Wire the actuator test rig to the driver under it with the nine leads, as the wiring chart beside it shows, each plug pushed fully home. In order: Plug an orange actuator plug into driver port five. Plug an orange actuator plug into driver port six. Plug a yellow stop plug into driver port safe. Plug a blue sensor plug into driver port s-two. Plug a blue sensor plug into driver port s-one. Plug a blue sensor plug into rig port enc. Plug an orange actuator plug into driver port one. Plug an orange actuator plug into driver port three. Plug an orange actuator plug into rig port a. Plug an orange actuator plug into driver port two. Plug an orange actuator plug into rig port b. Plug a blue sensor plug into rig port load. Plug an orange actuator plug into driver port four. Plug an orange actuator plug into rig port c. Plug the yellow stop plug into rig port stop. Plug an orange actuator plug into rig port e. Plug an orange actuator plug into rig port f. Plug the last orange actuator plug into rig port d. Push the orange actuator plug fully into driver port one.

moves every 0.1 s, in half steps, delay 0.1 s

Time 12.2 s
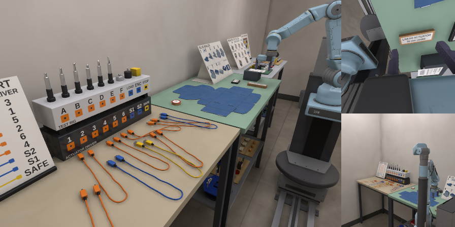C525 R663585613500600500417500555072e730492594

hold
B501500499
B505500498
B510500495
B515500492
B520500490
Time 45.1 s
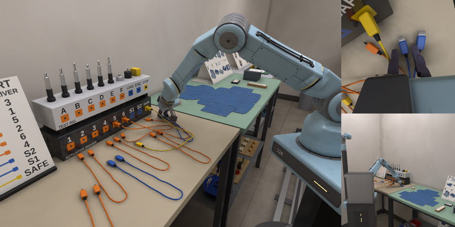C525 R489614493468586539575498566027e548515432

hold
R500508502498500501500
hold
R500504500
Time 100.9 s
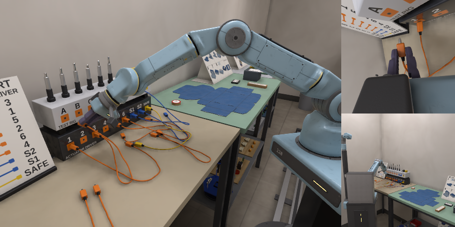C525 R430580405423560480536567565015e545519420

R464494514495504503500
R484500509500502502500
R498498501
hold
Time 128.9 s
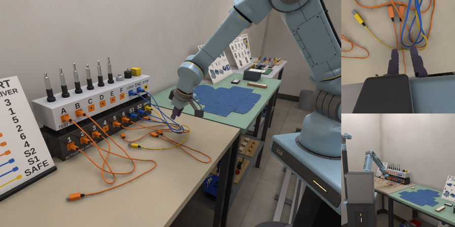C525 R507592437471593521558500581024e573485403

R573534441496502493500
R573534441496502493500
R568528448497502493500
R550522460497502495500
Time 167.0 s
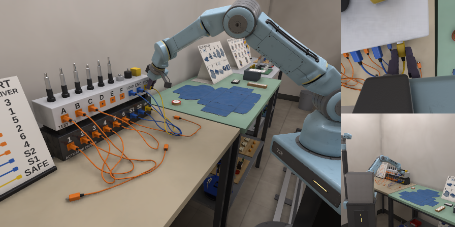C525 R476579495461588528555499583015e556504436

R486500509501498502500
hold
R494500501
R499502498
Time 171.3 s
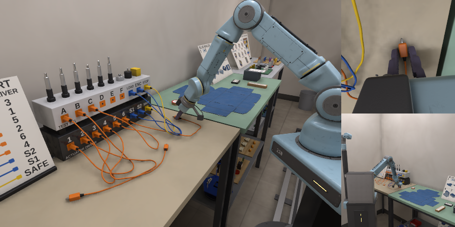C525 R509616491454587521539499592016e572502467

hold
hold
hold
R502496499
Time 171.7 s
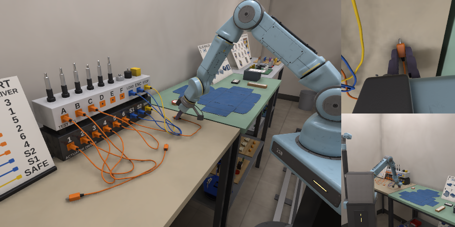C525 R509616491454587520539499592015e572502467

R513476495
R525450489
R530424478500502500500
R526414469
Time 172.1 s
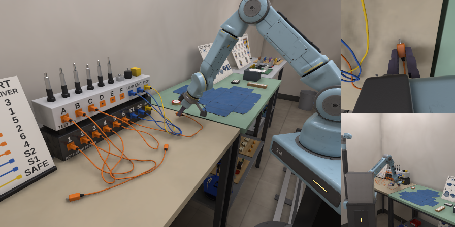C525 R513609489454586521540499592015e576497465

R497420458500502500500
R468434452500504500500
R444450450500506500500
R434462450500506500500
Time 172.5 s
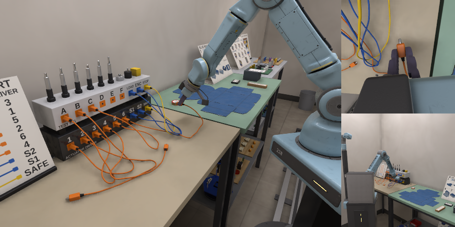C525 R510592479454586522542499591015e579485448

R425468450500506500500e460510415
R420470447500506500500
R417466444500506500500
R415466441500506500500
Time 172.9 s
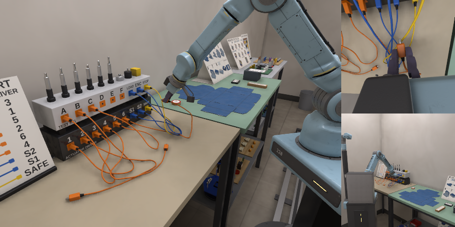C525 R494585468455586523546500589015e571486429

R413466441500506500500
R415466443502506500500
R413466441502508500500
R413466441500508500500
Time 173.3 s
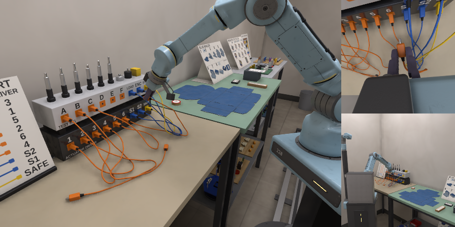C525 R475577455457586526551499586015e563493412

R415480450500506500500
R420512473500504500500
R431536498
R443532517
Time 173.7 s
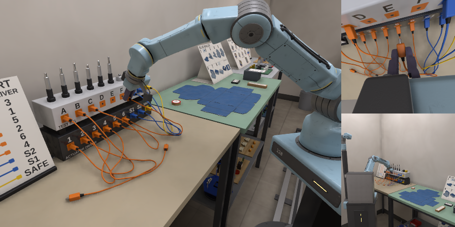C525 R457576447459587528554499584015e553507404

R462518524
R482506516
hold
R502500500
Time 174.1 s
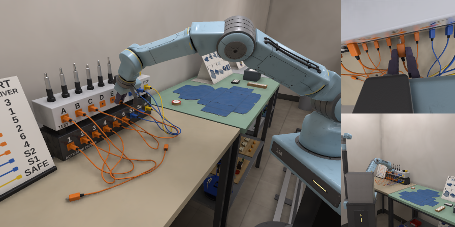C525 R450580450458586528554499584015e546517409

hold
hold
hold
R495498505
R490498508
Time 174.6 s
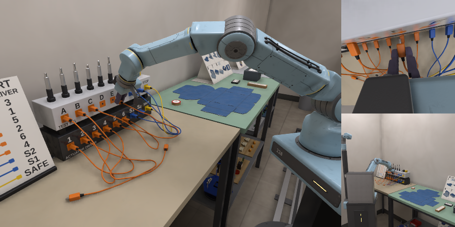C525 R450580450458586528554499584015e546517409

R488500509
R488500507
R486498507
R486498509500500500500
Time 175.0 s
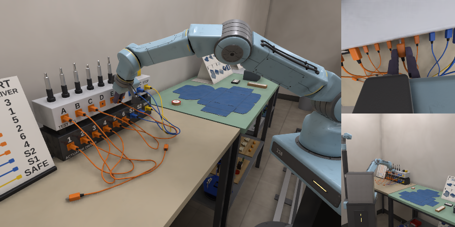C525 R448580452458586528554499584015e545519411

R483498510
R483498510
hold
hold
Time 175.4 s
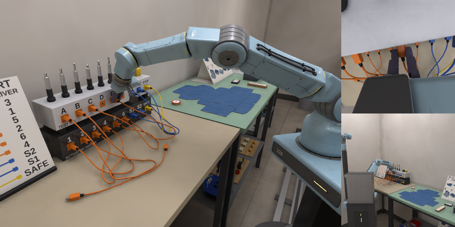C525 R446579453460587528555499584015e543523413

R496500501
R500500498
hold
hold
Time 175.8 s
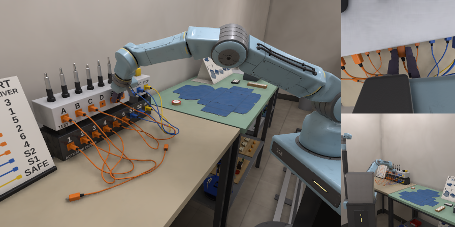C525 R446580453459587528554499584015e544522413

R500498498500500500510
R500498498500500500509
hold
hold
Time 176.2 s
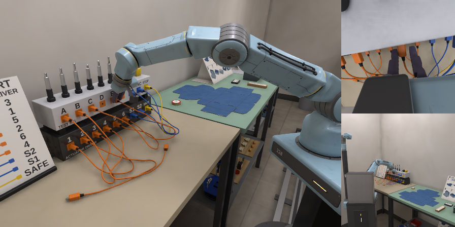C525 R446579453458587528554499584024e544521412

R500498498
R506486493
R514472485500502500500
R533472475500512500500
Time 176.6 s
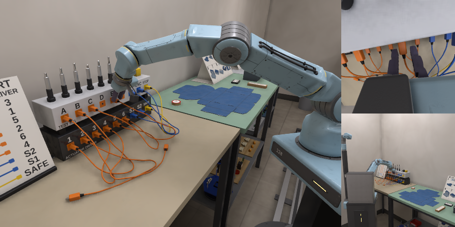C525 R447578452458587528554499584024e544520412

R551482465500522500476
R561498457500530500500
R563512457500536500500
R563522457500538498500
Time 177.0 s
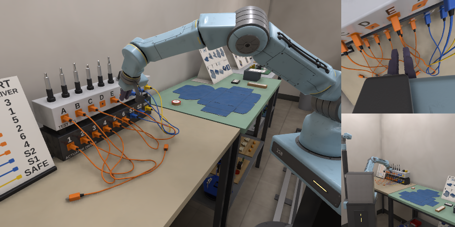C525 R457574445462586533566500575010e550512400

R565524458500540498500
R563528459502540500500
R560534461502538500500
R559540460500538498500
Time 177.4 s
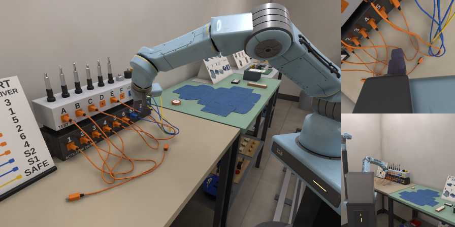C525 R471579436473586543585500553000e556511383

R556544464500540498500
R553552465500540500500
R552556463500538500500
R551556465500538500500
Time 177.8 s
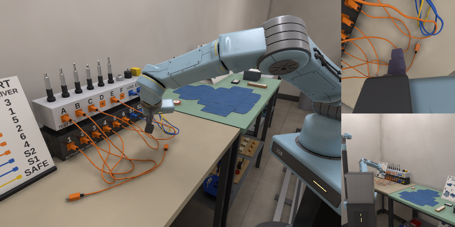C525 R484590426488586549597500523000e559517370

R549556466500536500500e505548452
R539546472500530500500
R529534480500522500500
R516518491500512498500
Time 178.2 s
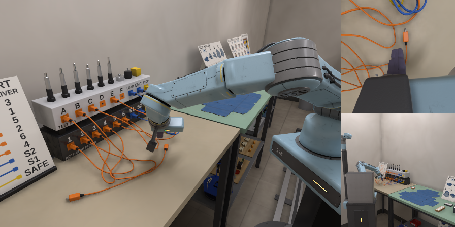C525 R493600420499586551600501500000e561526359

hold
R500500500
hold
R500500500500500500524
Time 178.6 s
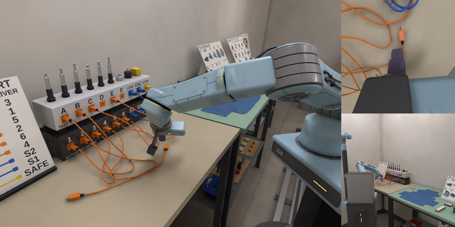C525 R495602419503586551600500495000e561528358

hold
hold
hold
hold
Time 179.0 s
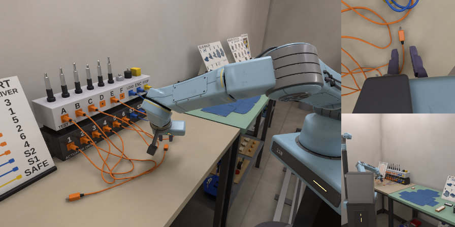C525 R495602419503586551600500494023e561528358

hold
R500502502
R500516508
R500532518500502500500
R502546527
R501550529
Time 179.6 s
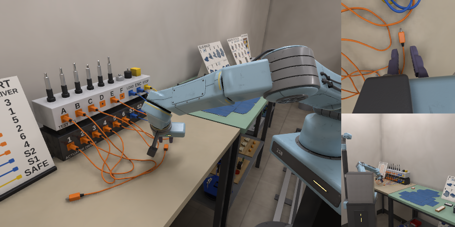C525 R495606421503586551600500494024e559530359

R503542523
R502532519500502500500
R500518510
R499508504
